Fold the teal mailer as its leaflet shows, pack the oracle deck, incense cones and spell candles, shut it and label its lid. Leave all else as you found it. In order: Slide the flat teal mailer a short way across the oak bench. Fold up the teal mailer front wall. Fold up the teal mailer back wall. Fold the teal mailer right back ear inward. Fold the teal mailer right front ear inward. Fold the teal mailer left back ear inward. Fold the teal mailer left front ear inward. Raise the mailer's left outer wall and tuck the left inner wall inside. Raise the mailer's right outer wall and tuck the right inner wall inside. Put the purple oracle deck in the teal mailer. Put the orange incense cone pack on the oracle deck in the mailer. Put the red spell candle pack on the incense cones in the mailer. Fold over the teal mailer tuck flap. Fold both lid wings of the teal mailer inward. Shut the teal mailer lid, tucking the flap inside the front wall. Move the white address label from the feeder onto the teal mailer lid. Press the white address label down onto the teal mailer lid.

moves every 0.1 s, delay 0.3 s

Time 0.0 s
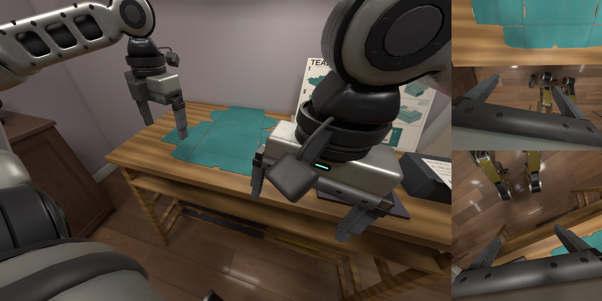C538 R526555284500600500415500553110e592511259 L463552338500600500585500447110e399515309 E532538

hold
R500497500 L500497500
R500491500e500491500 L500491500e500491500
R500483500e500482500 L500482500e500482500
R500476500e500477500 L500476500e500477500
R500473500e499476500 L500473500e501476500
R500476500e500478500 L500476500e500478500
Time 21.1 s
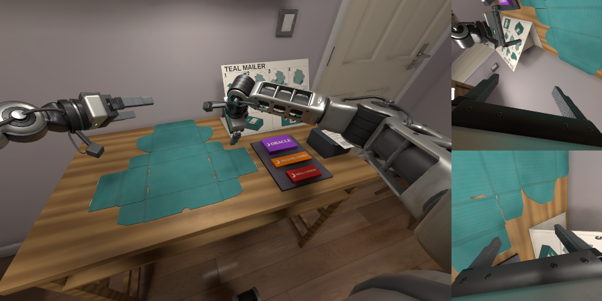C541 R503587381485587548474450583110e574544320 L443554355559529575423547543110e379533249 E483541

L475534498501512536500e504509506
L472529498500510534500e504507506
L469525499499509532500e504506506
L468520499498507529500e504505506
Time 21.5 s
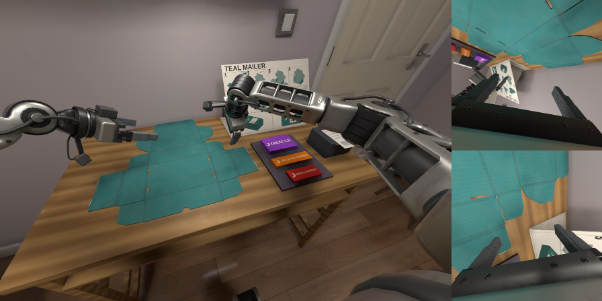C541 R503587381485587548474450583110e574543320 L438570353550558564424495565110e381537252 E483541

L468516498497506527500e504506506
L469513498496505524500e504505506
L471510498496503521500e503504504
L473507498496502519500e503506503
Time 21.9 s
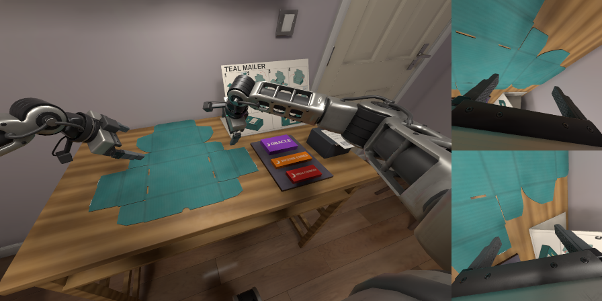C541 R503587381485587548474450583110e574544320 L425581352525578557444463575110e382540255 E483541

L476505498497502516500e503505504
L480503498497501513500e502503502
L484502498497501511500e502503502
L487502498498501509500e501502501
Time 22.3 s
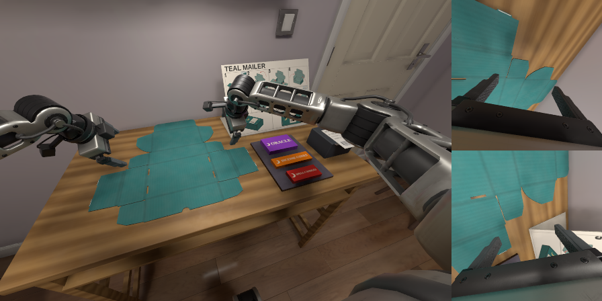C541 R503587381485587548474450583110e574543320 L412586351501585552463452580110e384542256 E483541

L491501498498500506500e501502501
L495499499
L499500500500500501500
hold
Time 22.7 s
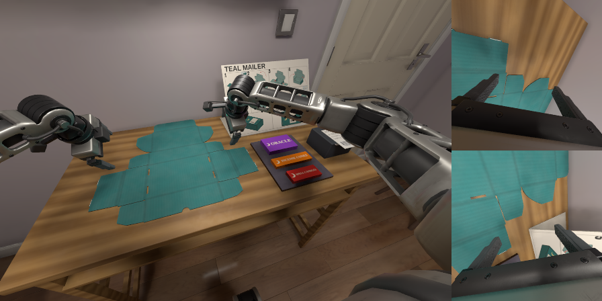C541 R503587381485587548474450583110e574543320 L405587351488587549473450582110e384543257 E483541

hold
hold
R502509501500500500460 L501509501500500500460
R504520502500500500460 L502520503500500500460
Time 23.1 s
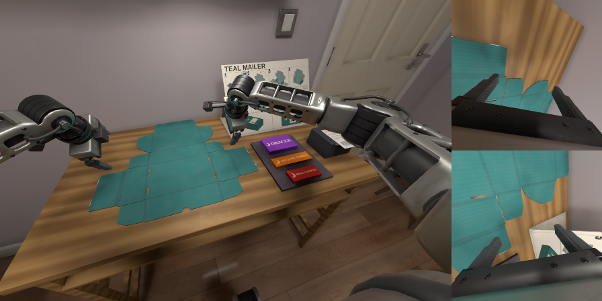C541 R503587381485587548474450583110e574543320 L404587350485586548475450583110e385544257 E483541

R505534503500500500460 L503533504499500500460
R503539503500500501460 L503539503500500500460
R501534501500500500460 L502534501500500500460
R500523500500500500464 L501523500500500500464
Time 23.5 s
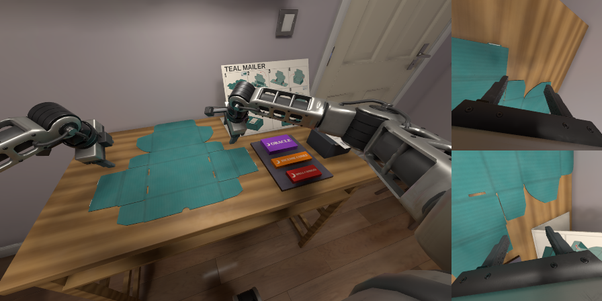C541 R504593382485587548474450583066e574545319 L404593351485587548475450583070e385545258 E483541

R500515500 L500515500
R501512499 L501513499
R502507495 L501507495
R503504489 L503504490
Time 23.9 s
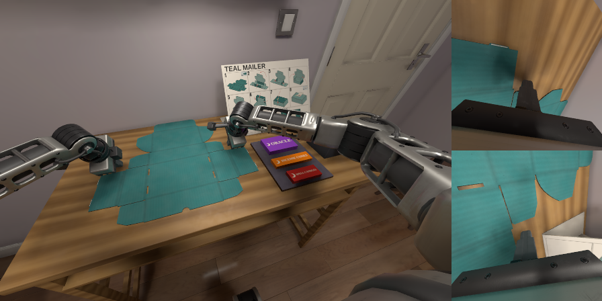C541 R504606382485587548475450583000e574551318 L405606352485587548475450583000e387551258 E483541

R506504480 L506504480
R509504471 L509504471
R511504465 L511504465
R512505463 L511504463
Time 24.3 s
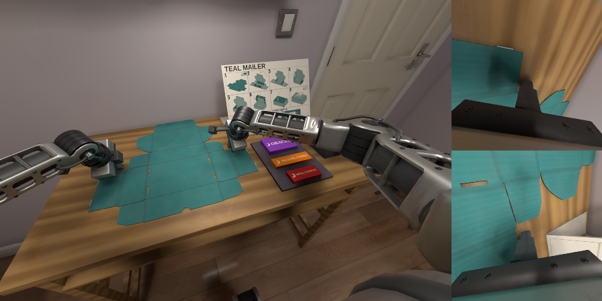C541 R505607380485586549475449582000e575552317 L406607349485586549475449582000e387552257 E483541

R511505465 L510505465
R510506468 L509506468
R508506476 L507506475
R506505482 L505506482
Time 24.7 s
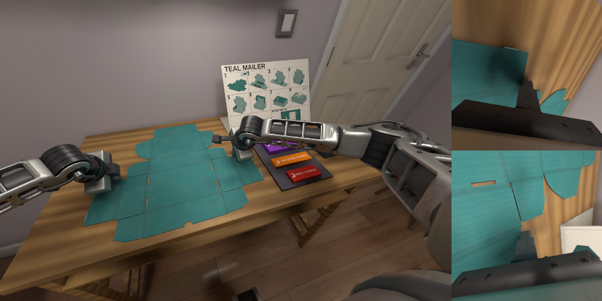C541 R509607366484586549475448582000e584553314 L410606336485585550475448582000e382552248 E483541

R503500491 L503499491
R501491495498500499540 L501491496498500499540
R499479490499500499540 L503480500498500497540
R497472479500500500540 L509473499497501495540
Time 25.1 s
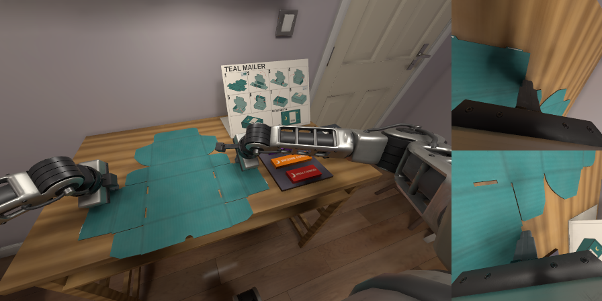C541 R512606358484586549475448582000e589553311 L412606328485586549475449582000e379552243 E483541

R490477464500500500534 L521479499494503488521
R482485452 L531489499491505480500
R477492446500500500500 L535495499490505477500
R476495444501501500500 L536498499491505477500
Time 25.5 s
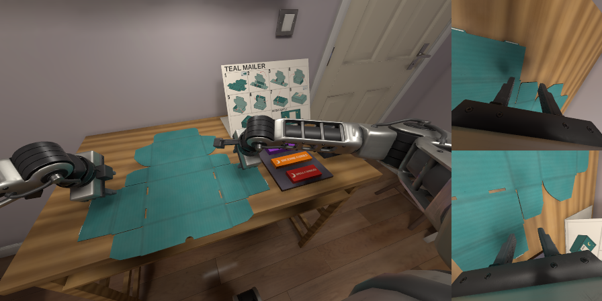C541 R511598351485586548475449582060e590550311 L415598327491589546473454584060e378549243 E483541

R476497444 L537500499491505477500
R476498445501500500500e456505514 L536502499490505477500e506508510
R477500445e448491517 L534509498490505477500
R478504446e440482516 L531516498492504480500
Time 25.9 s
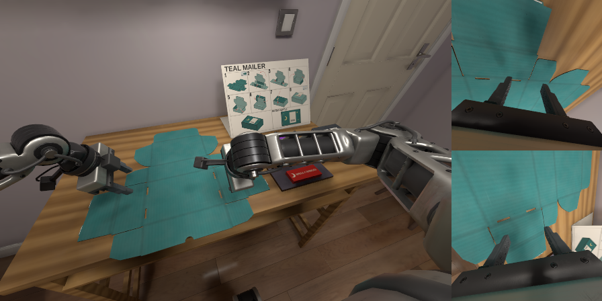C541 R501594327485586549475448582071e582553315 L430596326525592532468477592060e380549246 E483541

R481516450500500500500e440486509 L519519499495503488500
R485527457e445492502 L507519500
R493531472500500500500e461493499 L501517500500500499500
R499529487e478492499 L499516499
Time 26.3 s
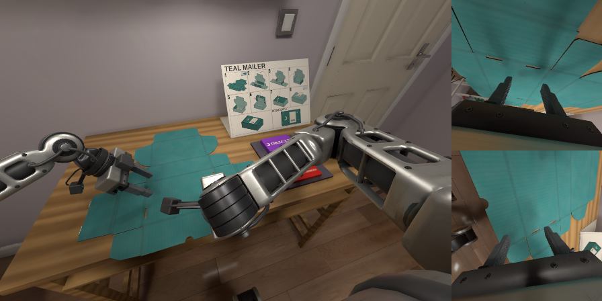C541 R491595304485585550475447581071e559550321 L445601326553583517470499595060e384555250 E483541

R501518496e492495500 L499510500
Re498498500
hold
hold
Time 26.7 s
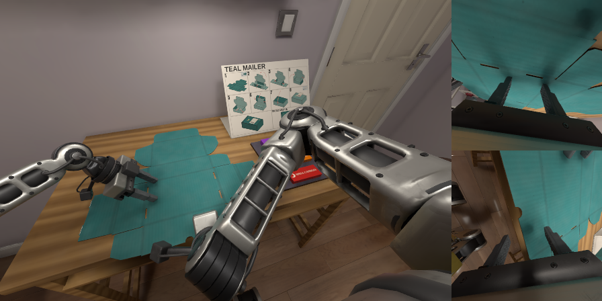C541 R489608294485584551475446581071e541547322 L445606326556581517471500596060e385558251 E483541

hold
hold
R500500502
hold
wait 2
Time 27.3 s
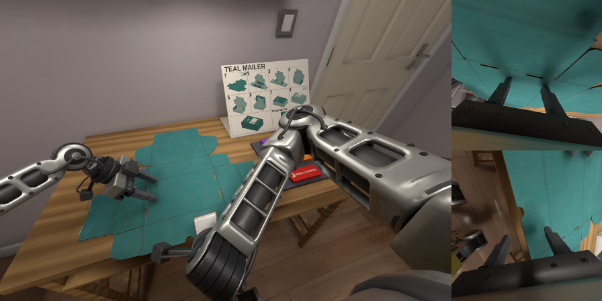C541 R489608294484585551475447581071e541547322 L445606326556581517471500596060e385558251 E483541

R496499516 L499509500
R493497529 L499510500
R495492523
R498487510
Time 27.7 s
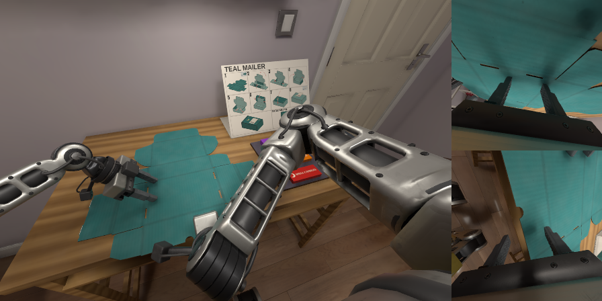C541 R488608295484585550475447581071e541547322 L445606326556581517471500596060e385558251 E483541

R498482506
R497479508
R495478512498501500500
R493478517495501499500
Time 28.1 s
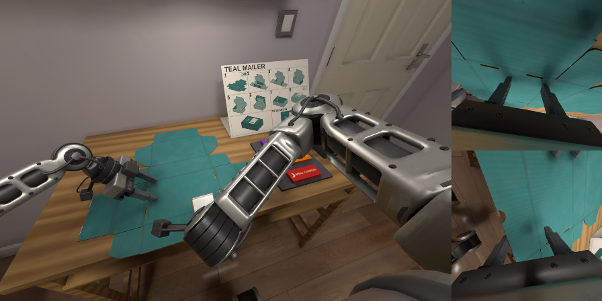C541 R487604302485585550475448581071e546542323 L445606326556581517470500596060e385559251 E483541

R491481524490500498500
R490486528486500497488
R490494529484501495500
R491502528482501495490
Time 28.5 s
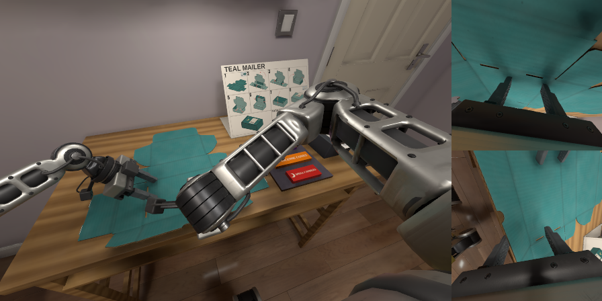C541 R485595307487588545474453584072e550536324 L445606327556581518470500595060e385558251 E483541

R492509525481500495500
R493513523483500495500 L500510497
R493517521486500496500
R494520519489501497500
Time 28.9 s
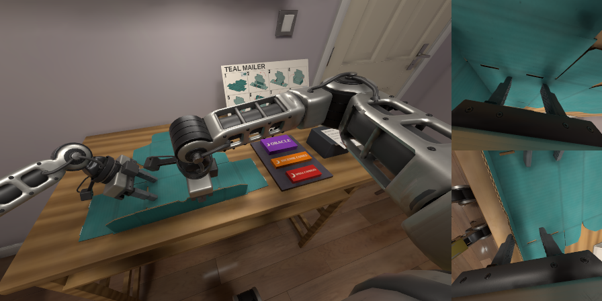C541 R482593318494598520472479593051e555533324 L445606327556581518470500595059e385559251 E483541

R496520515494501498500
R498516510
hold
R500506502
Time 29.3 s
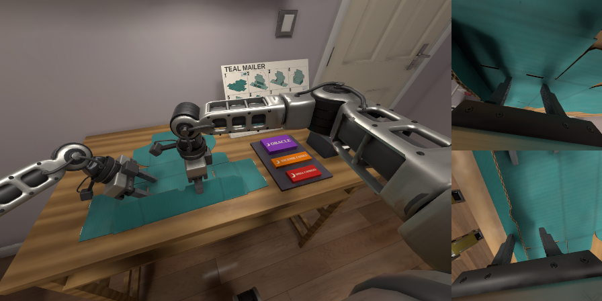C541 R479599326499600500471500596051e552537324 L445606327556581518470500595059e385559251 E483541

R503497494
R506488484
R508488474504500500500
R509493470507500502485
